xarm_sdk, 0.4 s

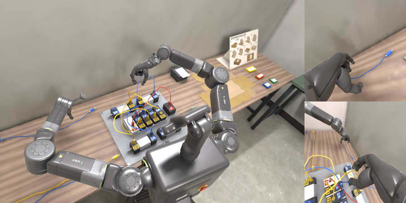R 510 8 1152, -25 18 -95, 59 80 0, 28, tips 15 25 125, 24 68 125, 6 69 125, -10 40 66, -22 39 60. L 584 419 939, -4 -2 -100, -96 -29 4, 44, tips 15 -7 120, 15 -87 121, 6 -43 74, -10 -40 66, -21 -39 60. Base. Camera -171 291 1863, 56 -32 -76, -39 -92 10
right.set_servo_cartesian([510.1, 8.5, 1151.6, -179.8, -18.0, 143.4])
right.set_gripper_position(252)
right.move_thumb(14.7, 25.1, 124.7)
right.move_index(23.7, 68.2, 125.3)
right.move_middle(6.4, 68.9, 125.5)
right.move_ring(-10.2, 40.1, 66.2)
right.move_little(-21.6, 39.2, 59.7)
left.set_servo_cartesian([583.6, 418.8, 939.1, 177.6, -0.6, -73.1])
left.set_gripper_position(388)
left.move_thumb(14.5, -6.6, 120.0)
left.move_index(15.1, -87.5, 121.0)
left.move_middle(6.2, -43.5, 74.1)
left.move_ring(-9.9, -39.9, 66.1)
left.move_little(-21.0, -39.0, 59.9)
base.move(0.0, 0.0, 0.0)

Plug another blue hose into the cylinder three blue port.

right.set_servo_cartesian([510.2, 9.0, 1151.5, -179.8, -18.0, 143.5])
right.set_gripper_position(257)
right.move_thumb(14.9, 25.1, 124.8)
right.move_index(23.5, 68.8, 125.9)
right.move_middle(6.4, 69.0, 125.5)
right.move_ring(-10.3, 39.9, 65.9)
right.move_little(-21.4, 39.3, 59.7)
left.set_servo_cartesian([598.9, 448.5, 905.1, 177.2, -0.3, -69.0])
left.set_gripper_position(390)
left.move_thumb(14.4, -6.5, 120.0)
left.move_index(14.5, -87.4, 120.8)
left.move_middle(6.2, -43.3, 74.5)
left.move_ring(-9.9, -40.0, 66.3)
left.move_little(-20.9, -39.5, 59.4)
base.move(0.1, -0.1, 0.0)
